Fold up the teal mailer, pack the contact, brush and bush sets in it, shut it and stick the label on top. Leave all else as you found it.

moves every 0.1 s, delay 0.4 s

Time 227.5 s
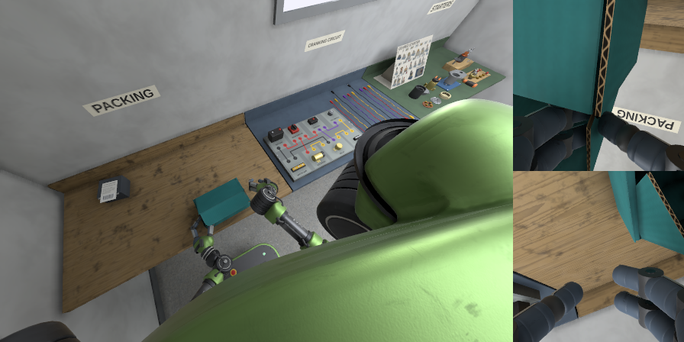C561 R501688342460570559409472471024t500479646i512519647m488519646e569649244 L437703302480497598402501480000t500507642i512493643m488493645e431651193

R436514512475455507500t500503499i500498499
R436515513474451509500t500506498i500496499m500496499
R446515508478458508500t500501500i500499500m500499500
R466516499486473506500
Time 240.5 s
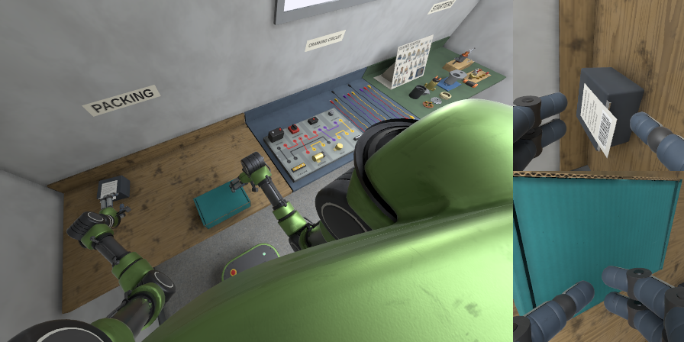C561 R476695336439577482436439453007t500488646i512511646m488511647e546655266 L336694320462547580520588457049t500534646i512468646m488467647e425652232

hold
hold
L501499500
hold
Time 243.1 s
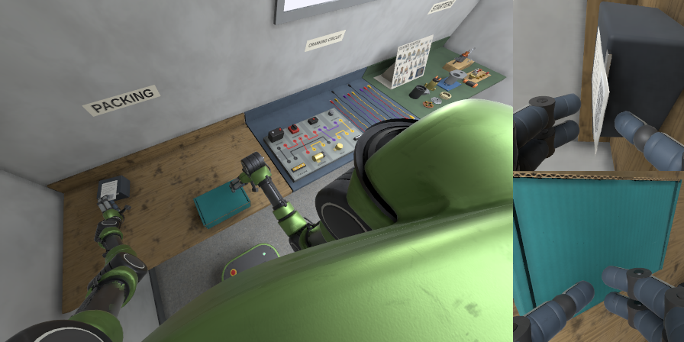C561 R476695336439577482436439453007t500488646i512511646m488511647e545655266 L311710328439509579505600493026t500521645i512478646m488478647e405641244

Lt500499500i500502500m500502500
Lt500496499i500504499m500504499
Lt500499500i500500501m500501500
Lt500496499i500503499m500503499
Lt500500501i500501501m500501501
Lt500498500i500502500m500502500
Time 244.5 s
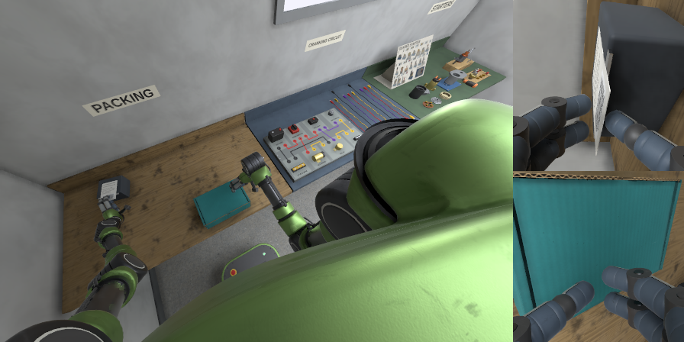C561 R476695336439577482436439453007t500488646i512511646m488511647e545655266 L311710328439509579505600493011t500514645i512486647m488486646e405641244

Lm500504500
Lt500498501m500503501
Lt500496500i500504500m500504500
Lt500499500i500500501m500499500
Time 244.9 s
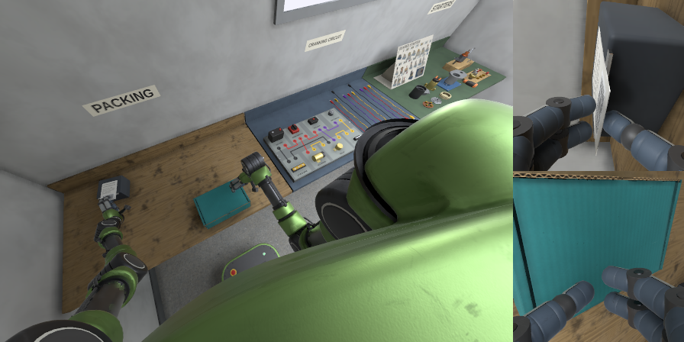C561 R476695336439577482436439453007t500488646i512511646m488511647e545655266 L311710328439509579505600493006t500511644i512489646m488488646e405641244

Lt500496498i500503499m500503499
Lt500492496i500506497m500506497
Lt500490495i500508496m500508496
hold
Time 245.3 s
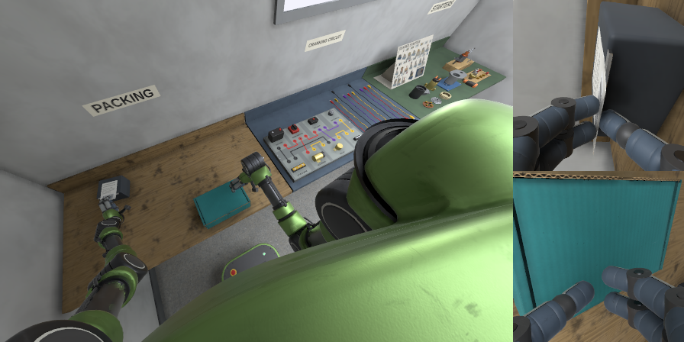C561 R476695336439577482436439453007t500488646i512511646m488511647e545655266 L311710327439509579505600493000t500508646i512492647m488492647e405642244

Li500508497m500508497
hold
Lt500491496
hold
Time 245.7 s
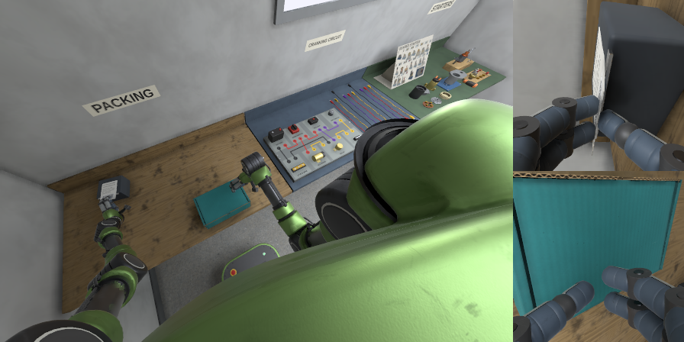C561 R476695336439577482436439453007t500488646i512511646m488511647e545655266 L311710328439509579505600493000t500507645i512493646m488492646e405641244

hold
hold
hold
L503491497i500508496
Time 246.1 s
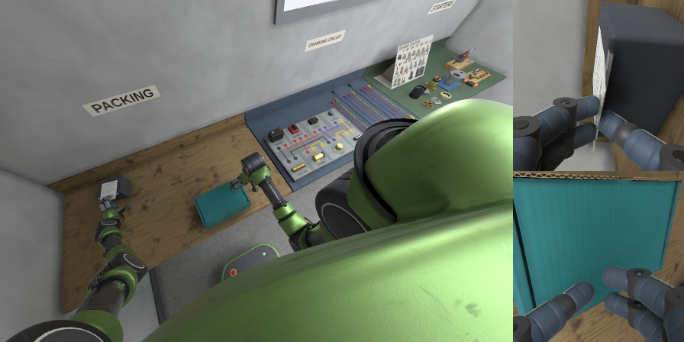C561 R476695336439577482436439453007t500488646i512511646m488511647e545655266 L311710328439509579505600493000t500507645i512494646m488493646e405641244

L503482495
L504470493
L505462493500501500500
L509460496500504501500
L514464498499508501500
L522472501498514502500
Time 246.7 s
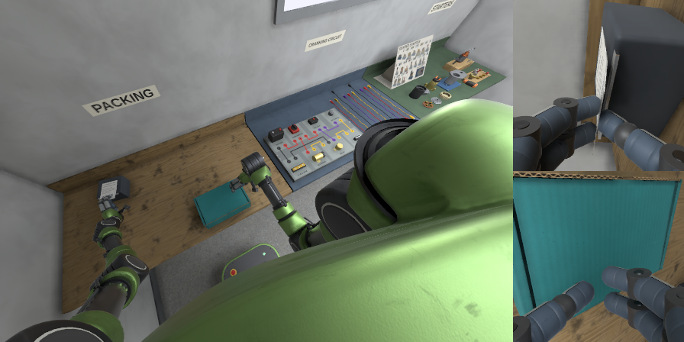C561 R476695336439577482436439453007t500488646i512511646m488511647e546655266 L311708327439509579505600493000t500507645i512494646m488493646e407643243

L528478503498519502500
L533483504497523502500
L535486503497524502500
L536486504497525502500
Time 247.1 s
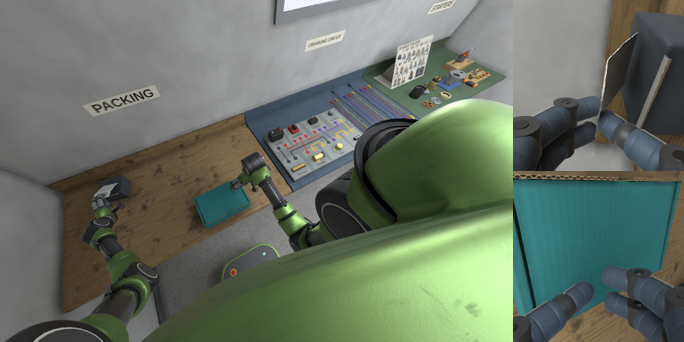C561 R476695336439577482436439453007t500488646i512511646m488511647e545655266 L313697326442509581505600492000t500506645i512494646m488493646e414647238

L536486504497524502500
L540488501497523502500
L545490498497522502500
L552493493498520502500
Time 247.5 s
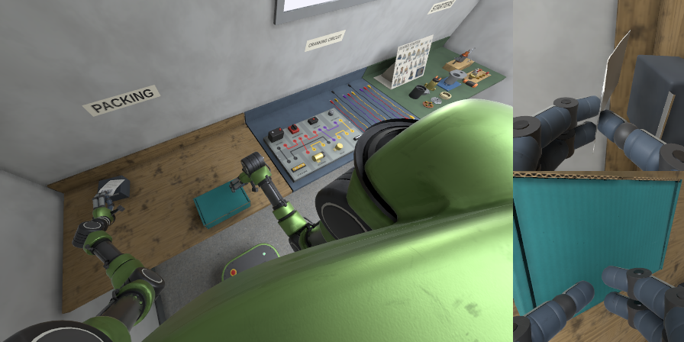C561 R476695336439577482436439453007t500488646i512511646m488511647e545655266 L323691327461511591501599488000t500506645i512494646m488493646e417649234

L558493489498518502500
L563495486498517501500
L564495485498516501500
L565496485498516501500
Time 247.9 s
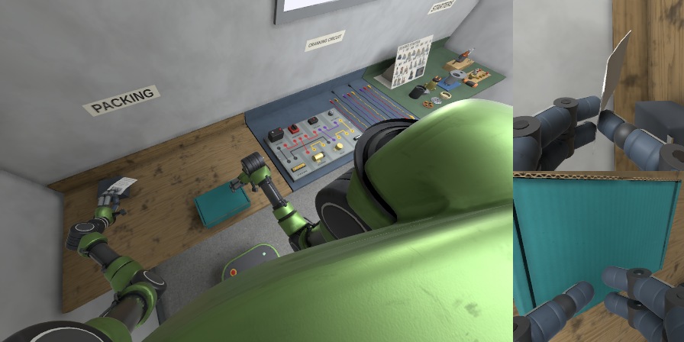C561 R476695336439577482436439453007t500488646i512511646m488511647e545655266 L336687328486514598495599485000t500506645i512494646m488493646e419650232

L564496485498516501500
L564496485498517501500
L564496485498517501500
L565497485498517501500
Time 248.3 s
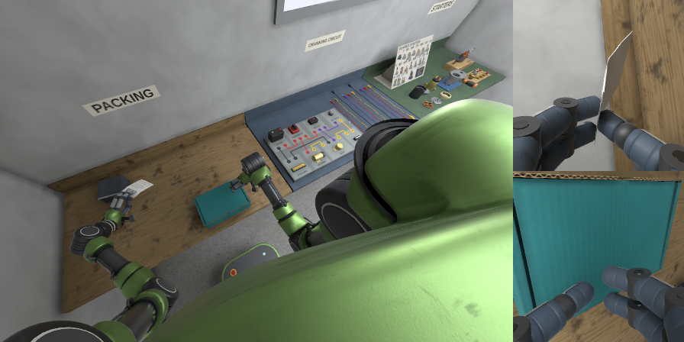C561 R476695336439577482436439453007t500488646i512511646m488511647e545655266 L356686324505517598491598483000t500506645i512494646m488493646e429653227

L565497485498516501500
L564496485498516501500
L564496485499516501500
L564496486499517501500
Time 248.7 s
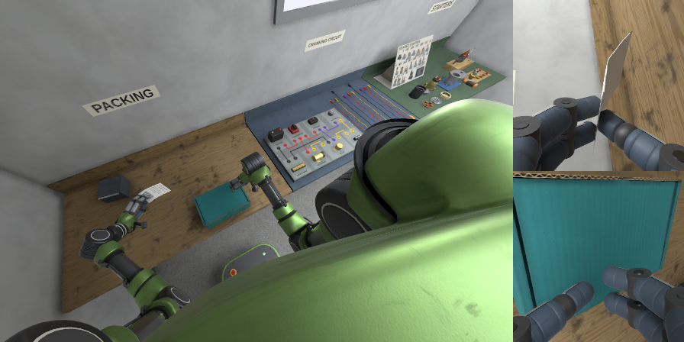C561 R476695336439577482436439453007t500488646i512511646m488511647e545655266 L377685319522520596486598483000t500506645i512494646m488493646e439655221

L565497486498517501500
L564497489498516501500
L563499493498515501500
L561502504499513501500
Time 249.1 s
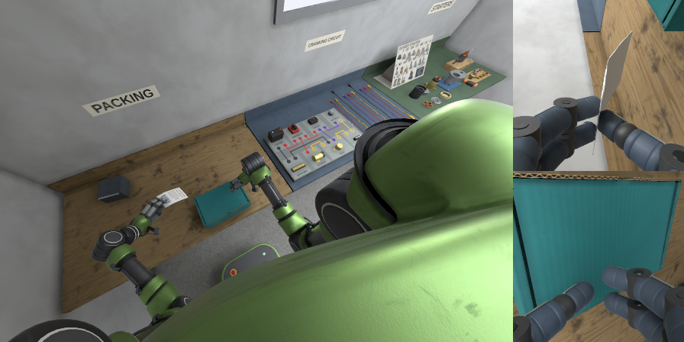C561 R476695336439577482436439453007t500488646i512511646m488511647e545655266 L398684314538523590482597483000t500506645i512494646m488493646e449655215

L559505514499510501500
L558508523499508501500
L555509526499506500500
L540507520
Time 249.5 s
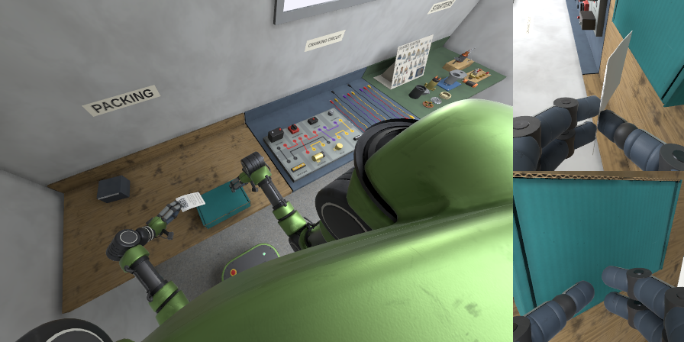C561 R476695336439577482436439453007t500488646i512511646m488511647e545656267 L419683310553525581478596485000t500506645i512494646m488493646e456655208

L522503511500502500500
hold
hold
hold
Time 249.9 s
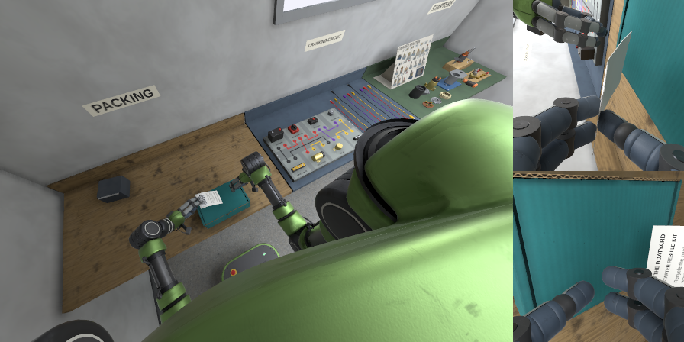C561 R475695336439577482436439453007t500488646i512511646m488511647e545656267 L438685316561527575475596486000t500506645i512494646m488493646e454654203

hold
hold
Li500507497m500508496
L499500499
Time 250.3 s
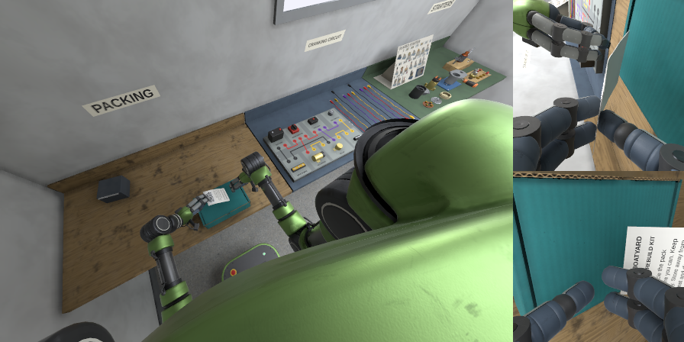C561 R475695336439577482436439453007t500488646i512511646m488511647e545656266 L444686318562527573475596486000t500506645i512494646m488493646e453654203

hold
hold
hold
hold
L502509501498500505500
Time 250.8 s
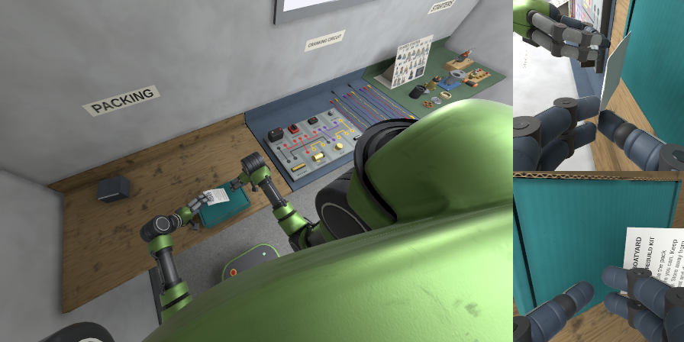C561 R476695336439577482436439453007t500488646i512511646m488511647e545656267 L444686319562527573475596486000t500507645i512494646m488493646e453654203

L505518502495500509500
L506523502493500513500
L507523502493500513500
L506520502493500512500
R498501498500500499500 L505517501494500511500
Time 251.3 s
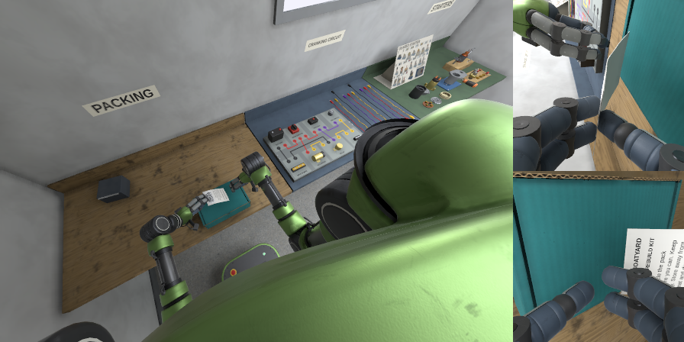C561 R476695336439577482436439453007t500488646i512511646m488511647e545656267 L444687319562528573474596486000t500507645i512494646m488493646e453654203

R486507491500500497500 L504515501494500510500
R473514484500501495500 L504514501494500510500
R469518481500501494500 L504514501494500510500
R473519483 L504513501495500509500
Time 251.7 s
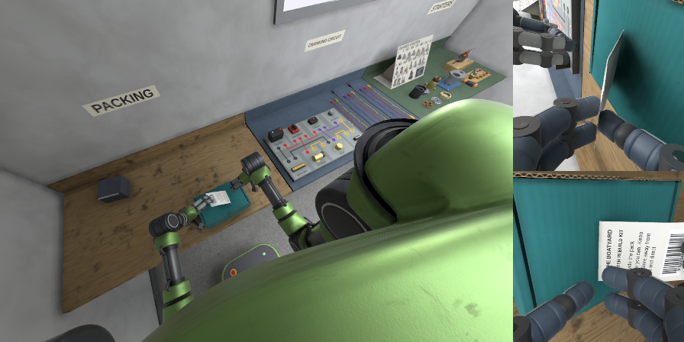C561 R475695336439577482436439453007t500488646i512511646m488511647e545656267 L445695320557542571461590479000t500507645i512494646m488493646e451654203

R483518488500500497500 L503509500
R491517493
R496516497 L501501500499500502500
R498515498
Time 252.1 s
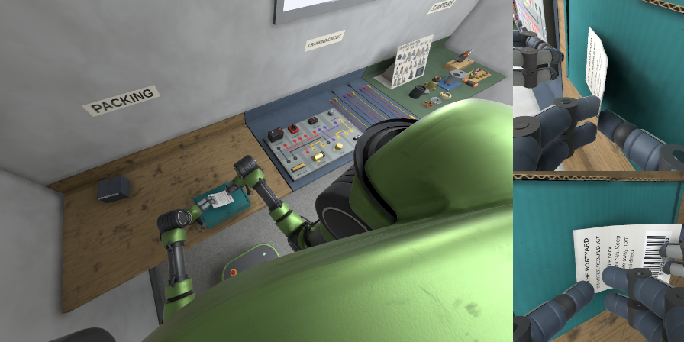C561 R469699333443580483433442454007t500488646i512511646m488511647e543656268 L446700320552552568451583473000t500507645i512494646m488493646e449655204

R500511498
R500508498
Rt500494503
Rt500491503
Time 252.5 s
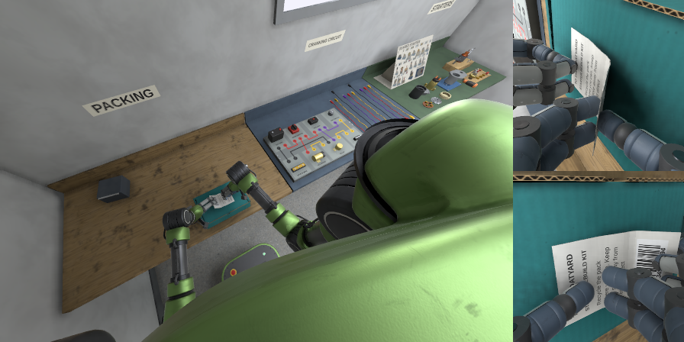C561 R465705330445582483431444454007t500488646i512511646m488511647e543656269 L447703320549557566447579471000t500506645i512494646m488493646e449655204

Rt500489504
Rt500488505
Rt500487505
Rt500486506
